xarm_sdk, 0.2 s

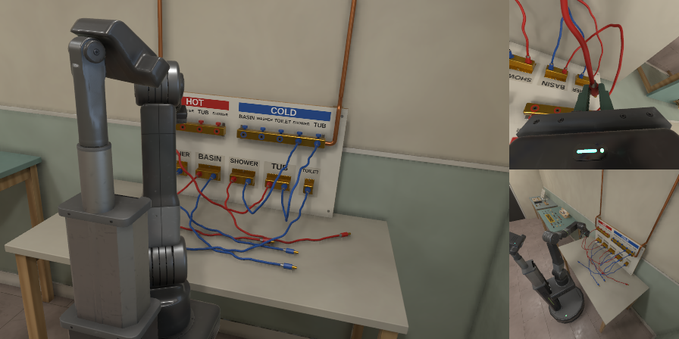R 542 208 1162, 43 28 -86, -55 84 0, 16. Base. Camera -701 -380 1531, 92 19 -34, 23 -97 6
arm.set_servo_cartesian([542.2, 207.6, 1162.3, 180.0, 30.6, -146.7])
arm.set_gripper_position(126)
base.move(0.0, 0.0, 0.0)

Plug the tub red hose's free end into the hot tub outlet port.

arm.set_servo_cartesian([604.0, 195.8, 1175.7, 180.1, 30.7, -161.8])
arm.set_gripper_position(0)
base.move(0.2, 0.0, 0.0)
